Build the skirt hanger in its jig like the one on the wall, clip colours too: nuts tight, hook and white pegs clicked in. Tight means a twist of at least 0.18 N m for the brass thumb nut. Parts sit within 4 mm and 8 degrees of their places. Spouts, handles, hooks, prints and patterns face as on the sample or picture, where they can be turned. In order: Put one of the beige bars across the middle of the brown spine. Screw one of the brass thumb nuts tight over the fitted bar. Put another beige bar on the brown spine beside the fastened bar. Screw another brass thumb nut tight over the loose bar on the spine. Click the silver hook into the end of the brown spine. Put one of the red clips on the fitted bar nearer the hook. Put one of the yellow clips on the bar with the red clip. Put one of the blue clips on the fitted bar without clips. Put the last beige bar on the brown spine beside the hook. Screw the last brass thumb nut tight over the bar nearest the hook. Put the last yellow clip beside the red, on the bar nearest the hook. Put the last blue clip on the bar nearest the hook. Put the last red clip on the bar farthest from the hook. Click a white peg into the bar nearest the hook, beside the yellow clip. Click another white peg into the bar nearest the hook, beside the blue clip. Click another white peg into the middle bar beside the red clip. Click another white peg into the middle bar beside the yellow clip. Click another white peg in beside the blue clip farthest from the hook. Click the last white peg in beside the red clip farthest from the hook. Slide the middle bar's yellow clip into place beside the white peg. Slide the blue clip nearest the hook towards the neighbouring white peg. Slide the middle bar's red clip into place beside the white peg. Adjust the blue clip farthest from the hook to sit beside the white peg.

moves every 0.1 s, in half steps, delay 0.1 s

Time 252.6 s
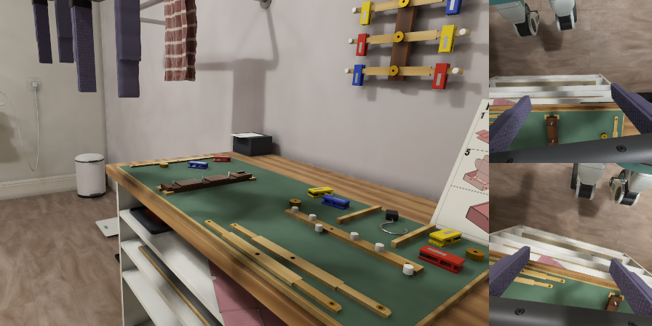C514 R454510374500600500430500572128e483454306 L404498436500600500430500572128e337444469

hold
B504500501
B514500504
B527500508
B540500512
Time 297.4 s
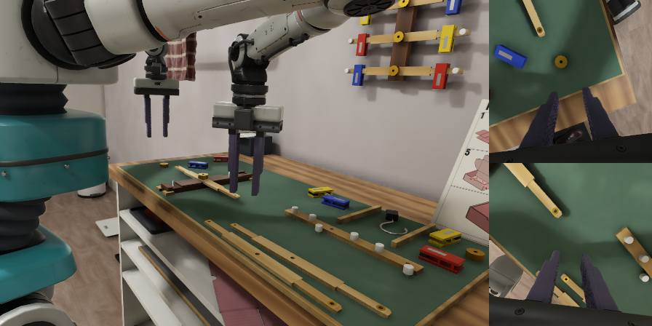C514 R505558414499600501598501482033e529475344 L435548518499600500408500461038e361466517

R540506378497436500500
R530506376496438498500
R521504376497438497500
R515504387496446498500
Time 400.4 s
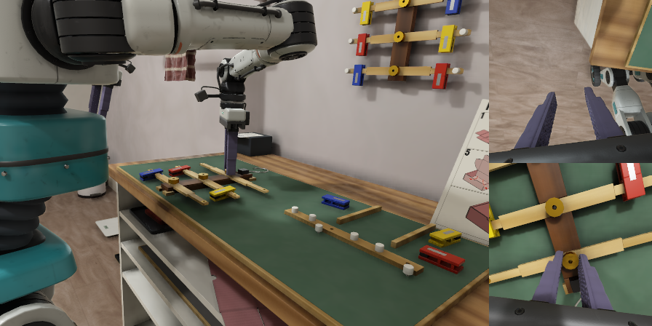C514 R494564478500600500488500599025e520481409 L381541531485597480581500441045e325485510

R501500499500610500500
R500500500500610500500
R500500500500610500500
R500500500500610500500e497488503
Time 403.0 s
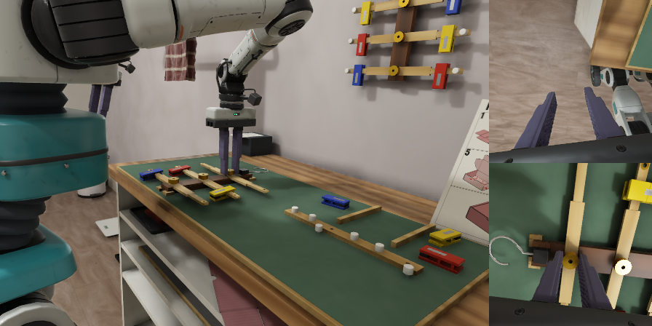C514 R494565478500600500418500442025e516471412 L381541531485597480581500441045e325485510

hold
hold
R500500500500492500500
R500500500500458500500
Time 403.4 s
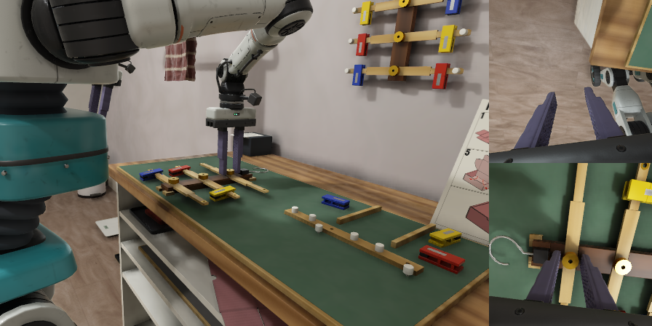C514 R494565478500600500419500442033e516471412 L381541531485597480581500441045e325485510

R501500499500422500500
R501500499500402500500
R500500500500394500500
R500500500500390500500
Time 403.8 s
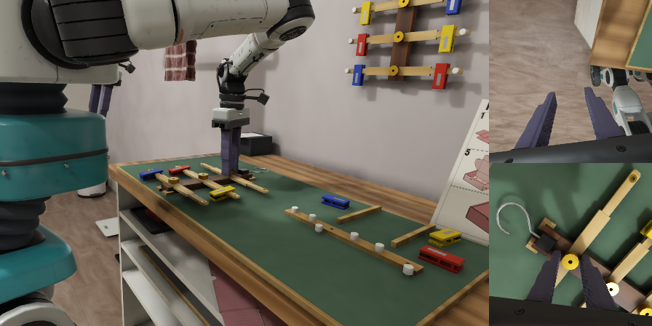C514 R494565478500600500467500406033e518473411 L381541531485597480581500441045e325485510

R499500501500390500500
R500502500500392500500e501504499
R500500500500392500500
R500498500500390500500
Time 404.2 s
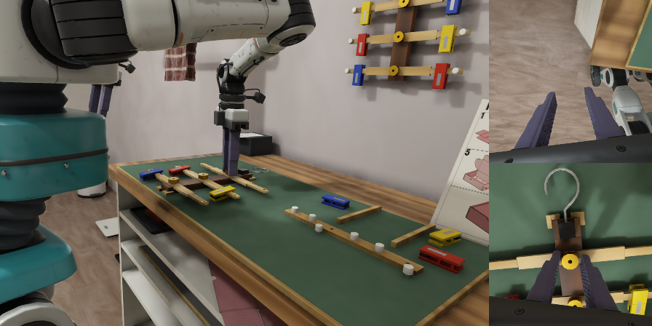C514 R494565478500600500547500412033e518475411 L381541531485597480581500441045e325485510

R500500500500390500500
R500500500500390500500
R500500500500390500500
R500502500500390500500
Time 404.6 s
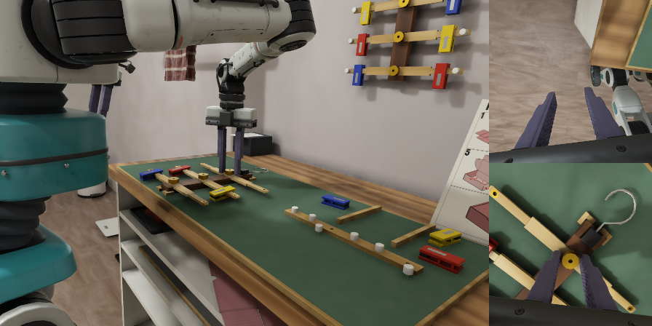C514 R494565478500600500597500477033e519477410 L381541531485597480581500441045e325485510

R500500500500392500500
R500500500500392500500
R500500500500390500500e500500500
R500500500500390500500
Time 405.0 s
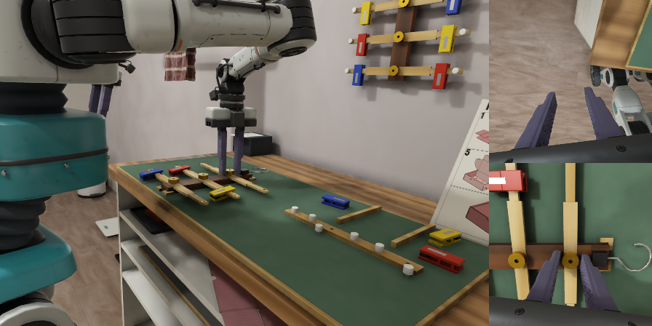C514 R494565478500600500588500547033e519480410 L381541531485597480581500441045e325485510

R500500500500390500500
R500500500500390500500
R500500500500392500500
R500500500500392500500
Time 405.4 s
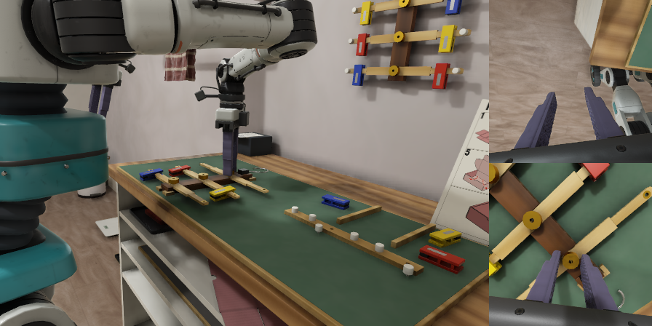C514 R494565478500600501513499599033e520481409 L381541531485597480581500441045e325485510

R500500500500390500500
R500500500500390500500
R500500500500390500500e500500500
R500500500499392499500
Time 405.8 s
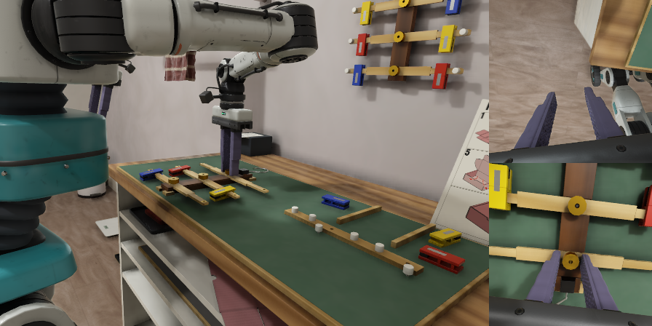C514 R494565478500600501435499576033e520483409 L381541531485597480581500441045e325485510

R500500500499392499500
R500500500500396500500
R501500501500408500500
R500500500500444500500
